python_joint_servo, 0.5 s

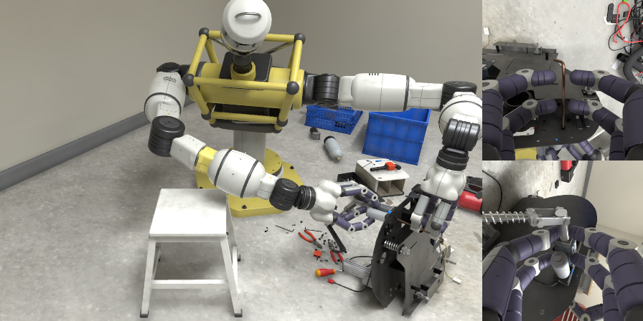R joints 113 -13 -106 69 -6 29 75, 600 532 347, -36 89 -29, -34 17 93, 12, tips 29 -15 234, 29 22 234, -29 28 234, -29 -32 234. L joints 150 81 -117 101 -83 86 -11, 735 711 376, 13 -7 -99, 86 -49 14, 21, tips 30 23 211, 29 -23 211, -29 -23 210, -29 23 210. Torso joints 13. Camera 1892 290 1221, -86 -15 -49, -18 98 2
right.servo_j([1.965, -0.220, -1.847, 1.202, -0.112, 0.507, 1.301])
right.gripper.move(0.012)
right.move_thumb(0.029, -0.015, 0.234)
right.move_index(0.029, 0.022, 0.234)
right.move_middle(-0.029, 0.028, 0.234)
right.move_ring(-0.029, -0.032, 0.234)
left.servo_j([2.623, 1.412, -2.045, 1.763, -1.442, 1.506, -0.190])
left.gripper.move(0.021)
left.move_thumb(0.030, 0.023, 0.211)
left.move_index(0.029, -0.023, 0.211)
left.move_middle(-0.029, -0.023, 0.210)
left.move_ring(-0.029, 0.023, 0.210)
torso.move(0.013)

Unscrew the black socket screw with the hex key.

right.servo_j([1.983, -0.228, -1.858, 1.191, -0.111, 0.524, 1.317])
right.gripper.move(0.000)
right.move_thumb(0.029, 0.005, 0.225)
right.move_index(0.030, -0.023, 0.207)
right.move_middle(-0.030, -0.004, 0.222)
right.move_ring(-0.030, 0.005, 0.219)
left.servo_j([2.545, 1.780, -1.994, 1.902, -1.291, 0.986, -0.502])
